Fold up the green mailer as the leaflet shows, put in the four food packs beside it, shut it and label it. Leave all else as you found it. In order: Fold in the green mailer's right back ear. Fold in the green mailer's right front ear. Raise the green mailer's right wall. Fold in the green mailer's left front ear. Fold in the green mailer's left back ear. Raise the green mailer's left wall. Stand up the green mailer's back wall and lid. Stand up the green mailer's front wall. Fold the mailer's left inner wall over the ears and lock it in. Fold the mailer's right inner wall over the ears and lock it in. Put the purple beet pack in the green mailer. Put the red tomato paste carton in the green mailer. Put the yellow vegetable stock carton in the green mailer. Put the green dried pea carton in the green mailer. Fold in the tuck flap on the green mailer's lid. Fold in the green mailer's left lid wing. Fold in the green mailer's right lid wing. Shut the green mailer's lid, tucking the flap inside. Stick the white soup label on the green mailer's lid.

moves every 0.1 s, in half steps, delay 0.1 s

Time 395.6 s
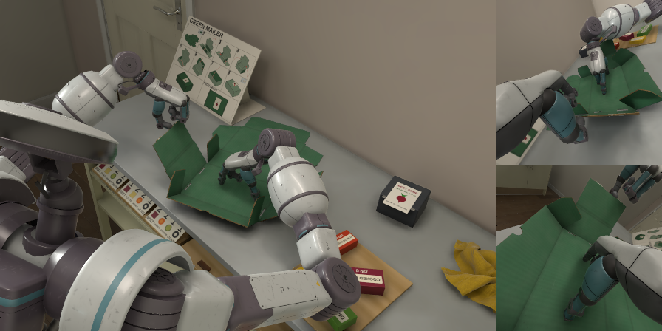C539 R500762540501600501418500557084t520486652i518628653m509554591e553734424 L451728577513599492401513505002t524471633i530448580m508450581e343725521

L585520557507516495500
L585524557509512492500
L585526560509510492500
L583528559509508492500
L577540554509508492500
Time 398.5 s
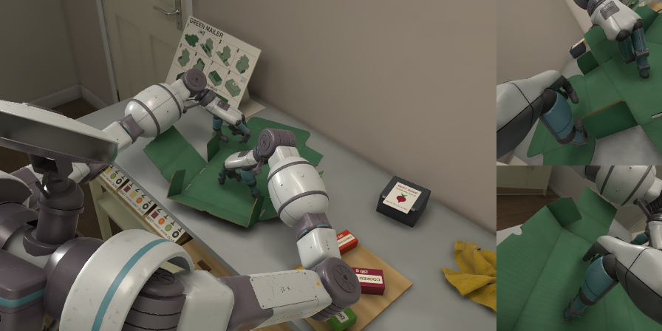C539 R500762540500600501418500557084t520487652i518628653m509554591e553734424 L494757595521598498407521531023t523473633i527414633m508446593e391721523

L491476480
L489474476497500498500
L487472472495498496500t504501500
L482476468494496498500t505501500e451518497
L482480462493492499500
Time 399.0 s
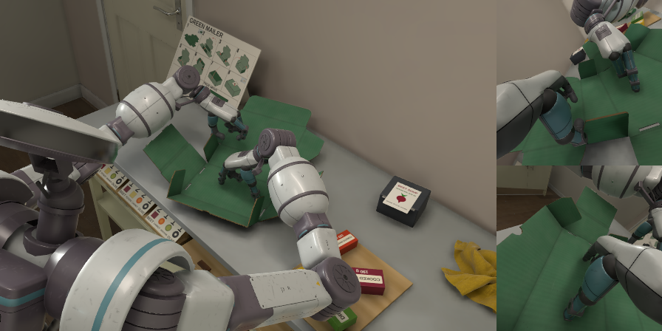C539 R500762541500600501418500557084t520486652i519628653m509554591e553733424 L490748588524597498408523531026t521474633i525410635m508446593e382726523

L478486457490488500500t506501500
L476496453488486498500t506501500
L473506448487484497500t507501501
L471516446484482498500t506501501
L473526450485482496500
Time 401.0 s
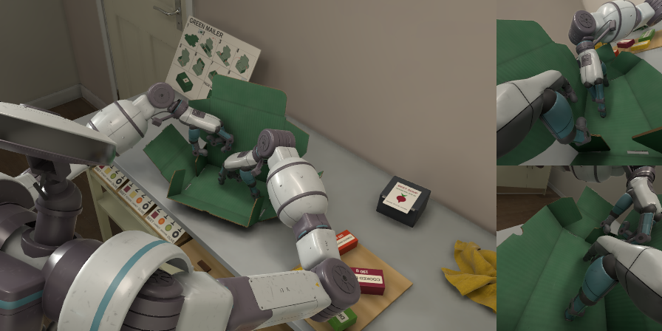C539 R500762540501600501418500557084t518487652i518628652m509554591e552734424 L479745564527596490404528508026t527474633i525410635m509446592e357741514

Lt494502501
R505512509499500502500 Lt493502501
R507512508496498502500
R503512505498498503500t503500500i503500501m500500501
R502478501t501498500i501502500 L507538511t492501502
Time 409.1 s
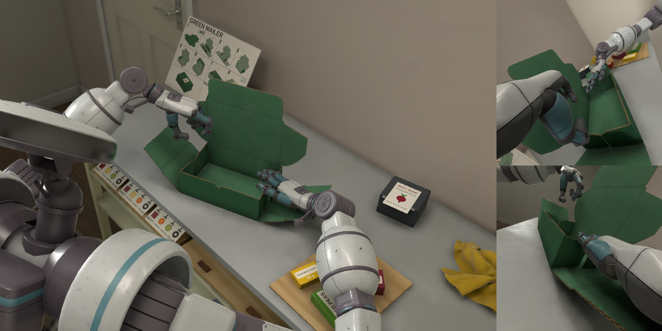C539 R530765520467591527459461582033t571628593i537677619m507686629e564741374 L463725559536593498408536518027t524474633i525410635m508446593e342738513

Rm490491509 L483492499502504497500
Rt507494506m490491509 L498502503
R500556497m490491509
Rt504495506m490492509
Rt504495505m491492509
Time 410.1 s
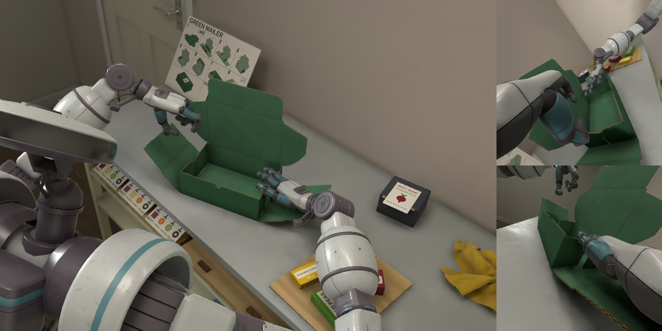C539 R530765520468591528459461582036t572628592i537677619m505692623e564741374 L458721557539592500410538522027t524474633i525410635m509446593e338738512

Rm493488512
hold
Rm494489511 Lt500501501i499498502
Lt501506509i498491511
Lt501520518i497477518
Lt501531517i498470514
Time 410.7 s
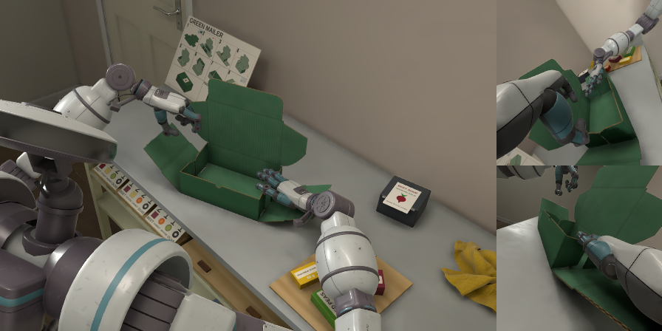C539 R530765520468591527459461583034t573628592i537677619m506688627e564741374 L458721557539592500410538522030t524476636i523406640m509446593e338738512

Lt500530508i500477505
Lt497517501
Li500494499
Rm494492509 Lt498503499
Rt504494506 Lt499502499
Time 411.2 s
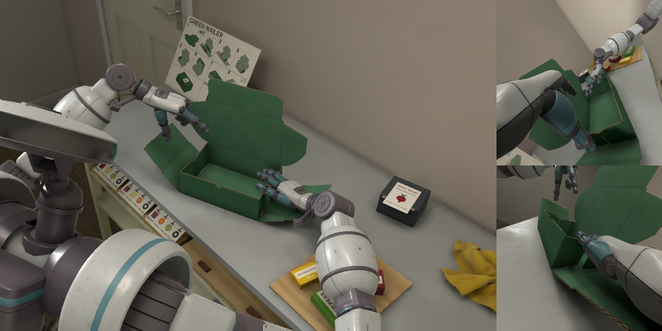C539 R530765520468591527459461583034t573628592i537677619m506688627e564741374 L458721557539592500410538522083t522512653i522372653m509446593e338738512

Rm494492509
L504506508t500495501i500508502
Rt503495506 L488506516498502499500t500490502i500511502
L465508528495502496500t500488501i500513501
L438514545492502494500t500488500i500511500
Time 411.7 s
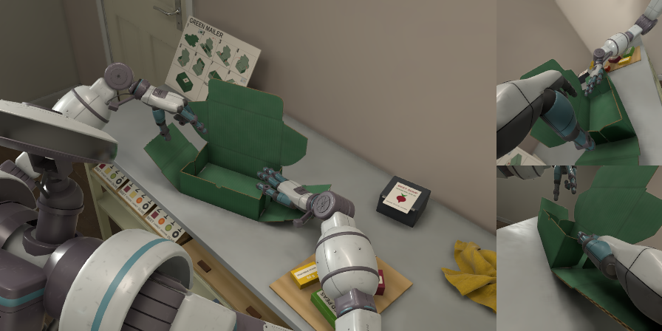C539 R530766520468591528460461583036t572628592i537677619m507691624e564741374 L456721558539592499411539523073t522506653i522380655m509446593e337738512

Rm493489511 L418516558492504491500t500489500i500510500
L410518561492506491500t499490500i500510500
Rt502495506m493489511 L409516563492506491500t500490500i500510500
L409516563492506491500t500489500i500510500e467488494
Rt503494506m493491510 L407518562491504493500t500490500i500510500
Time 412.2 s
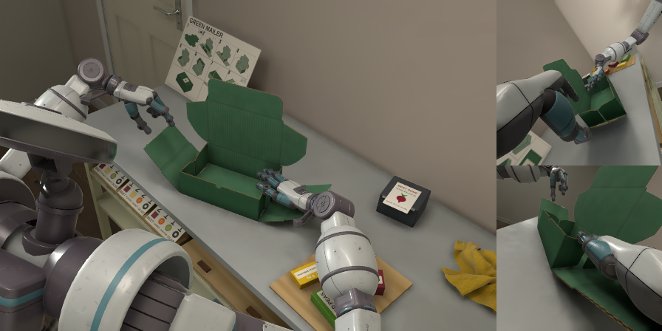C539 R530766520468591527460461583034t571628591i537677619m507688627e564741374 L432723571548587492416548523047t522489653i522397655m509446593e328738508

Rt504494506 L411524560491504493500t499490500i500511500
Rt505494506m493491509 L419536556490506490500t500491500i501511500
Rt506494506 L446556542492508488500t500491500i501511500
Rt505495506 L478576524493506487500t500491500i501511500
Rt503495506m492491509 L511582506494504488500t500490500i500505500
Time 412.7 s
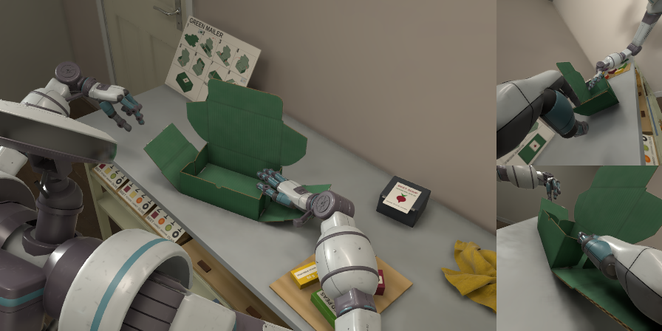C539 R530766520468591527460461583034t571628591i537677619m507688627e564741374 L411731583557580483423560524024t521474653i523414655m509446593e324737506

Rt500496506 L532576495495504491500t500495500i500501500
Rt498496506 L548566485497502495500t501494498i501508498m500500498
Rt495498507 L559554478498500496500t500500499i500501500m499500500e518530484
Rt500496507m493492509 L564526474t500498500i500500501
R502554497t499497507 L567496474t500493499i501506499m500500499
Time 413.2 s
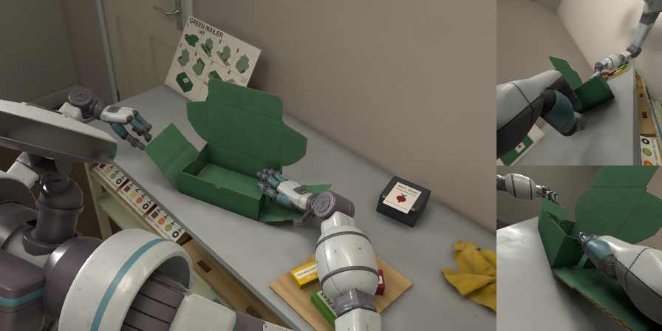C539 R530766520468591527459461583034t570629592i537677619m505688627e564741374 L421747578563575479429566523012t522466652i523421654m508446593e330747501

Rt496497506m494493508 L568478472t500502501i500500501m501500500
Rt494498506 L570472474500500503500t500500501i500498500
Rt496497506m495491510 L571474472m500500501
L573480469
L576482469e525508504
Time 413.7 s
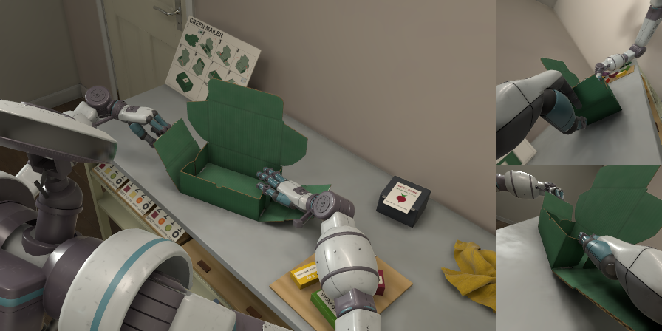C539 R530765520468591527459461582035t569629592i537677619m504691624e564741374 L439740570562576480428565524011t522464653i524420655m509446593e335750501

Rt497497506m496490511 L576484471e526506506
L571490472500500503500e526504506
Rm497490511 L568496472501500506500i499499501e526502506
Rm497490511 L559508478503500510500e521498509
Rm497490511 L549522483504502514500i499496501
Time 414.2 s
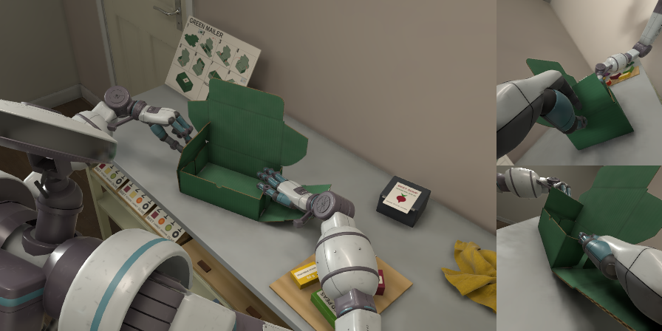C539 R530765520468591528459461582035t569629592i537677619m505690625e564741374 L456736561560578480426563524008t522464653i524426654m509446593e342751503

Rm497489511 L540532486505506517500i498491502
L533538488506512518500i498488503
Rm497490511 L526542493510514523500i498488503
Rm497491510 L522542495510514529500i498490502
Rm498491510 L520540498514508537500
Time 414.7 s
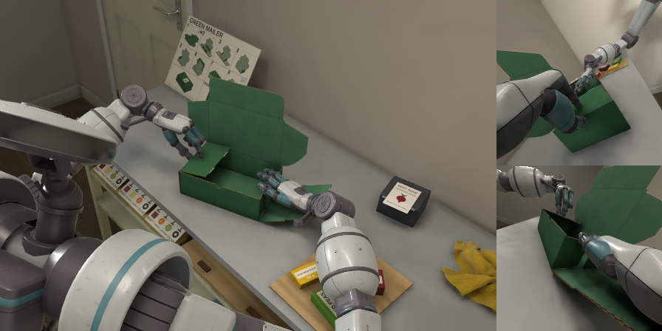C539 R530765520468591527459461583034t569629592i537677619m505690626e564741374 L463742558544588482419548534012t522464653i523418656m509446593e347748507

L520544498519504543500i499498500
L520544498521502547500i500500499
Rt497497506 L520542498521500550500
L516538500519500546500i500499500
Rm498490511 L513532503517500539500t500494499i500502500
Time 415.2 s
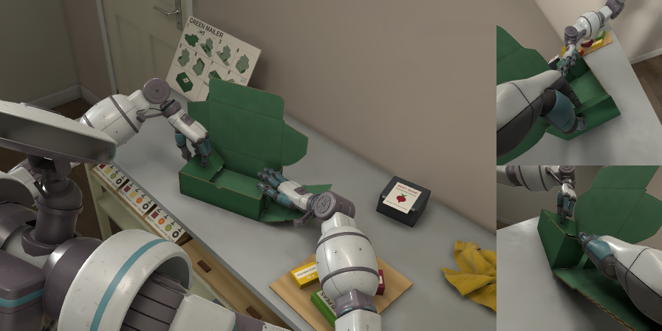C539 R530765520468591527460461583035t570628592i537677619m506690626e564741374 L465748557507600497409508541015t521466654i523417655m509446593e352736516

L509526505510500526500t501491498i501506499m500500498
Rt497497506 Lm500500496
Lt501489497i501504499
L502518507500500503500i501504499m500500496
Rt498497506 L503518505t501489497i501505499m500500496
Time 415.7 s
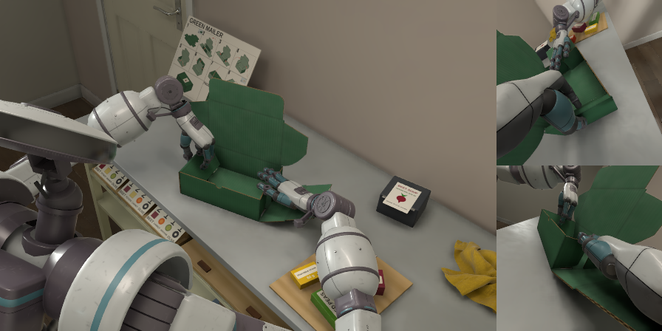C539 R530765520468591527460461583035t570628592i537677619m506690625e564741374 L465749557493600503409492541011t522465653i524420654m509445589e357731520

Lt501488498i501506499
Rm498489512 Lt501488497i501507499m500500498
Rt497498506 L503518505501500506500t501487497i501507499
L501520506503500510500t501486496i501508498
Rt495498505m497489512 L501522506503500510500t501486497i501508498
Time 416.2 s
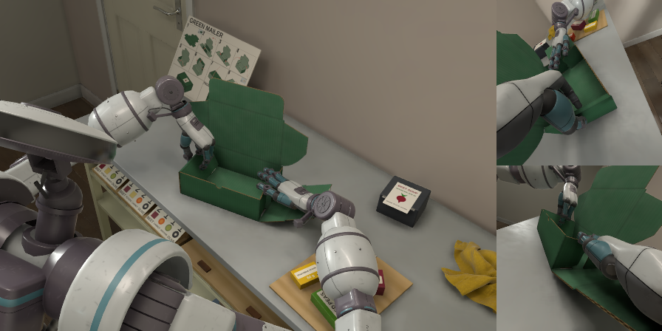C539 R530765520468591528460461583035t572628592i537677619m507690625e564741374 L465750557490599505409489540009t522463653i524422654m509445585e357731520

L499522507501502508500t502486497i501509498
L499520507t502486497i501510498
Rt494499505 L499522507t502486497i502511497
Rt495499506m497488513 L499522507497500500500t502486496i502512496
L501520506497500498500t502485496i502513496m500500499
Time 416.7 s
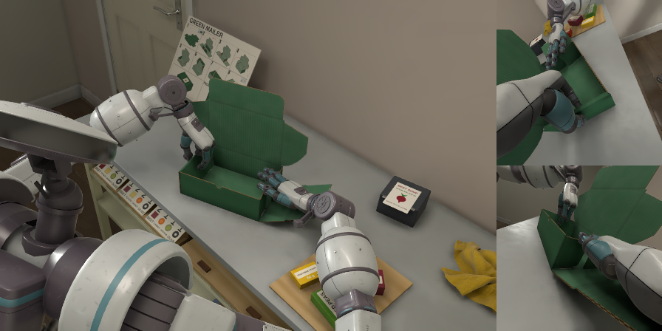C539 R530765520468591528460461583035t570629592i537677619m506690625e564741374 L464750558486599507410485541003t522458652i524424654m509445585e358729521

Rt495498505 L501518506495500491500t502484496i502513496
R500554500t495498505m498488513 L499516507490500484500t502484495i502514495
R500536500 L499516507486500479500t502484495i502514495m500500499
R498510499t495498505 L499516507486500476500t502484495i503516495
R497476500487496494500t494499504m499489511 L499514504487500474500t502484495i503516494m500500499
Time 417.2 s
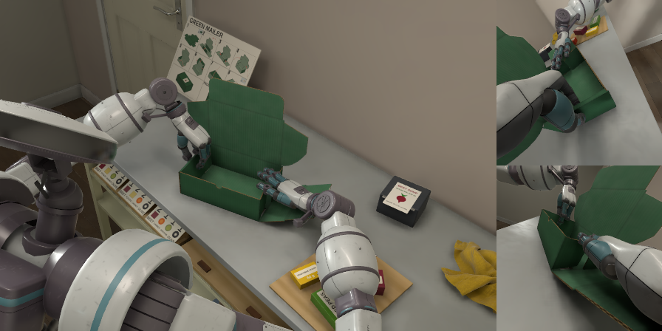C539 R530765520468591527460461583035t569628594i537677619m505688628e564741374 L463750558500600500409500541000t522455651i524427653m509445584e354733519

R498444503491492493500t494500503m500489510 L499514504487500474500t501484495
R494416508499486492500t503501498m501498501 L499514502486500473500t501484494i502513494m500500499
R493408509506480489500t506500499m502507493 L498512503487500474500t501484494i502515494e482528478
R495442506506486492500t504500498m502510490 L498512503491500483500t501484495i503519493
R499480504t503500497m501509491 Li504521492m500499499
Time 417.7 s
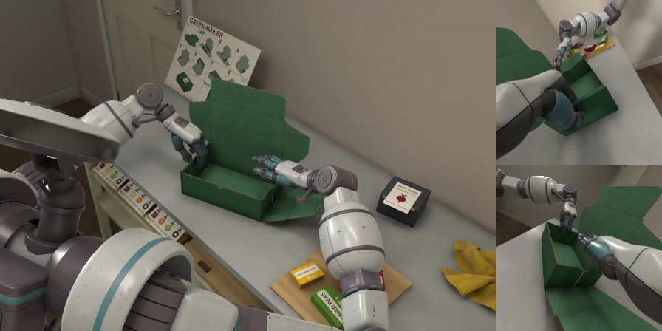C539 R529747521473593524448464577033t570627596i537677619m505683633e567735380 L463751559522597490411524540000t523451650i524428653m509445583e348740513

R502502501t502501497 Lt502484495i504522491
Rt498503498 L503510500t502483494i504524490m500500499
Rt499502498
Rt501500499 Lt502481493i504525489m500500499
R500504500t500500499
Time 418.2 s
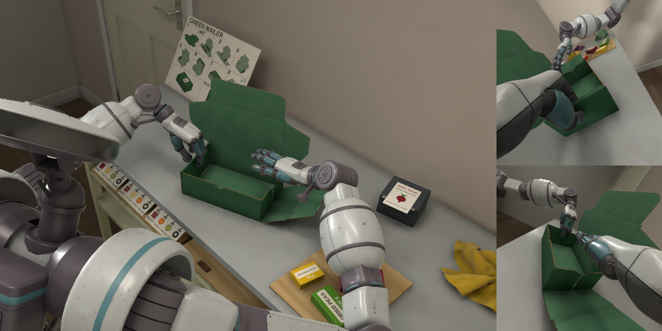C539 R529746521473593524447464577035t574627592i537677619m506689626e568734381 L463751559524597490412526539000t523450650i525428653m509445581e348741513

R502506501 Lt502480492i505526488m500500499
Rt498501500 Lt502479491i505527487m500500499
hold
Lt503478490i505529486m500500499
R500502500t499500500
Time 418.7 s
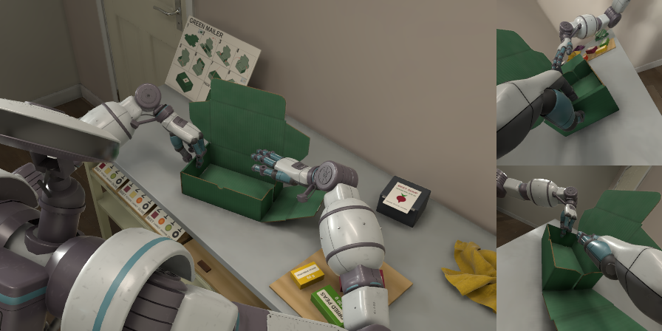C539 R529746521473593524447464577035t573628592i537677619m506689626e568734381 L463751559524597490412526539000t523450650i526428654m509445580e348741513

R499490502501496498500t501500500 L501514498t501483494i502523490m500499499
R496464505504490495500t499500500 L501524498t501488496i502518492
R493434509509482492500t499500500e509476530 L501534498t501491497i503515494
R492410514513476490500t499500500e511468544 L503542500i502512496
R492404514513474490500e508468550 L503548500t501494499i502512497
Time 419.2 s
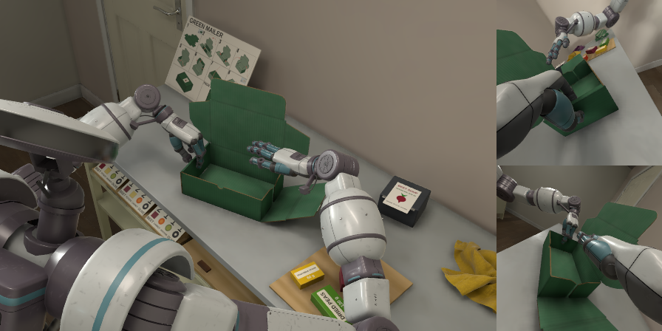C539 R527736522474593527438463570035t572628592i537677619m506689626e568732385 L462751559524596490412526539000t522449649i525426653m509444579e347741512

R494420513510478490500e507470546 L504554498t500496500i501511497
R497448513507484495500 L504558498i501510497
R500480510 L506562499t500498500m500501499
R504500508500498500500 L506562499i502510497
hold
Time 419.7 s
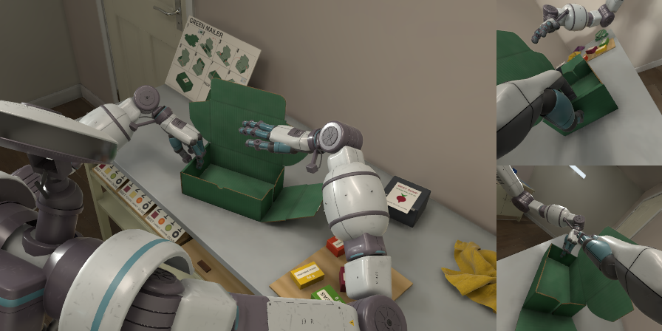C539 R525719523476592530427462557035t572628591i537677619m506689626e570725395 L462752559525596491412527540000t522449649i524425654m509443579e347742512

R505506507 Lt500499501i501509497
hold
hold
Li501508498
R504506508 Lt501497500
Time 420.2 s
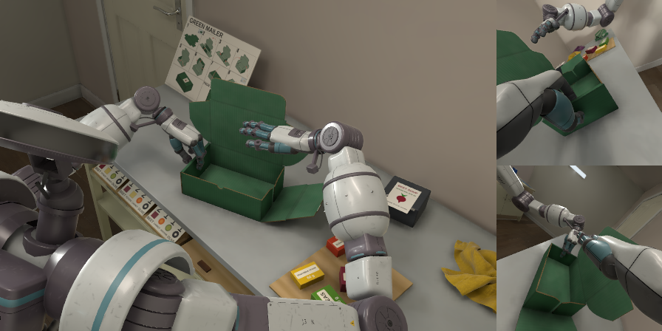C539 R525719523476592530427462557035t572628591i537677619m506689626e570725394 L463752559525596491412527540000t522451650i524426653m509443578e347742512

R504506511
R506508515
hold
hold
hold
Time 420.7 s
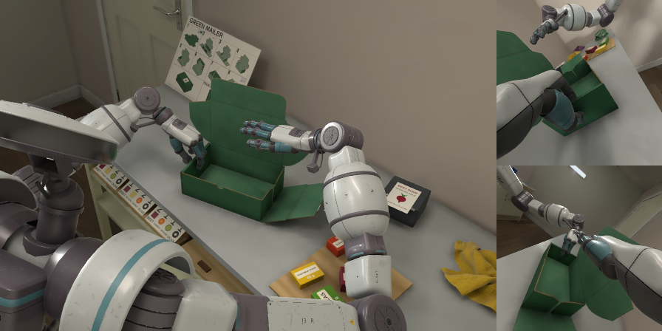C539 R526720524476592530427462557035t572628591i537677619m506689626e569726395 L463752559526596491412527540000t522451650i524426653m509443578e347742512

Rt503499501i499498502m500499500
Rt521480512i495489512m500478517
Rt527447534i490476522m499421528
Rt504413552i488467525m501380493
Rt453393550i490468519m503398449
Rt426410527i495475512
Rt447448506
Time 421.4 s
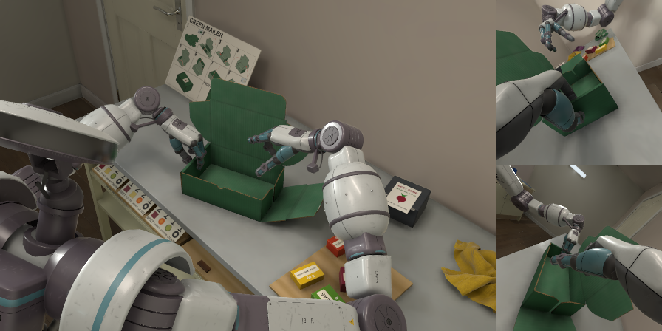C539 R526720524476592530427462557043t582541647i524643647m507565625e569726395 L463752559526596491412527540000t522451650i524426653m509443578e347742512

Rt472476496m500497491
Rm500500495
Rt493496499
R505506507t496506501i499492502
R521508499499500502500t498510502i499489502m500500499
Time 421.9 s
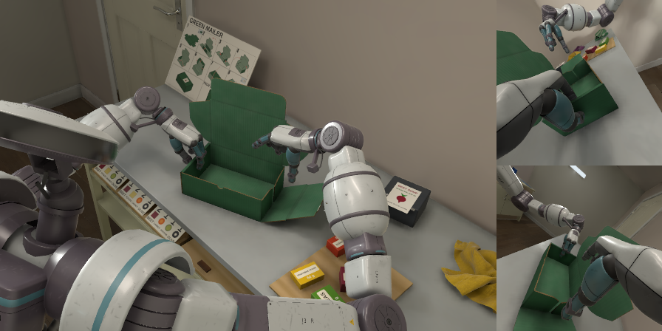C539 R526720524476592530427462557085t523486652i522629653m508554594e569726395 L463752559526596491412527540000t522451650i524426653m509443578e347742512

R544510489501500506500t500512501i500488501
R571514478501498508500t500511500i500489500
R593518467501496511500t500507500i500490500
R602518461503496512500i500490500
R605518461503496512500t500501498i500490500e508496461
